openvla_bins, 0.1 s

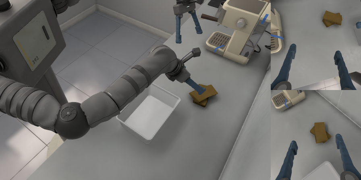R 237 -44 835, 60 23 76, 44 70 -56, 124. L 268 -268 982, 28 86 42, -84 43 -33, 124. Camera 776, 0 -62 -79

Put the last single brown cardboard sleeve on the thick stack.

128 128 128 128 128 128 255 128 128 128 128 128 128 255
